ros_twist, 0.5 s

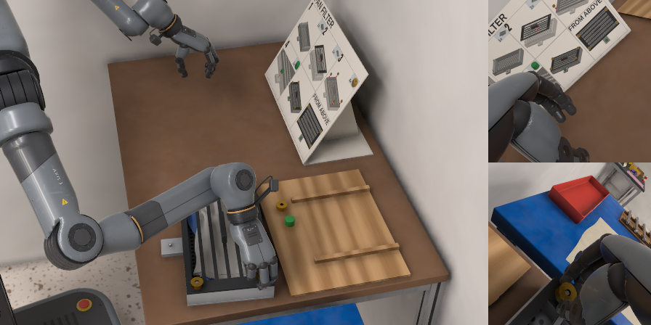R 452 -508 62, 1 0 -100, -5 -100 -1, 15, tips 14 30 123, 25 63 125, 6 59 124, -14 43 56. L 572 131 155, -1 2 -100, -95 32 2, 46, tips 17 -16 124, 26 -78 125, 6 -78 125, -15 -78 121. Base. Camera -22 -1447 1307, 32 68 -66, 90 -43 -1

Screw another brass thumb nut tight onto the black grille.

right_twist: {linear: {x: -0.002, y: -0.002, z: -0.001}, angular: {x: -0.02, y: -0.01, z: -0.96}}
right_gripper: {position: 0.001}
right_thumb: {thumb_x: 0.000, thumb_y: 0.000, thumb_z: 0.000}
right_index: {index_x: 0.000, index_y: 0.000, index_z: 0.000}
right_middle: {middle_x: 0.000, middle_y: 0.000, middle_z: 0.000}
right_ring: {ring_x: 0.000, ring_y: 0.000, ring_z: 0.000}
left_twist: {linear: {x: 0.000, y: -0.001, z: -0.001}, angular: {x: 0.00, y: 0.00, z: 0.00}}
left_gripper: {position: 0.046}
left_thumb: {thumb_x: 0.000, thumb_y: 0.000, thumb_z: 0.000}
left_index: {index_x: 0.000, index_y: 0.000, index_z: 0.000}
left_middle: {middle_x: 0.000, middle_y: 0.000, middle_z: 0.000}
left_ring: {ring_x: 0.000, ring_y: 0.000, ring_z: 0.000}
cmd_vel: {linear: {x: 0.000, y: 0.000}, angular: {z: 0.000}}
